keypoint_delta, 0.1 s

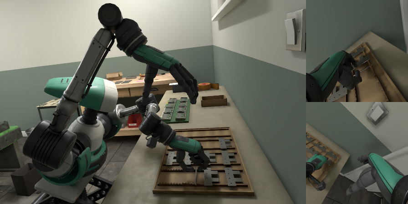R 20 130 520, -1 100 0, 99 1 -17, 96, tips 15 -12 123, 21 106 124, 4 106 125, -13 107 122, -28 104 102. L 93 421 652, 19 98 -4, -96 19 19, 3, tips 18 -34 106, 18 -60 108, 7 -43 74, -10 -40 66, -21 -39 60. Base. Camera 1304, -3 25 97, 99 13 0

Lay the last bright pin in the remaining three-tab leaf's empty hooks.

R500500500 L498505500496500500505498498t500500500i500500500m500500500r500499499l500500499 B500500500
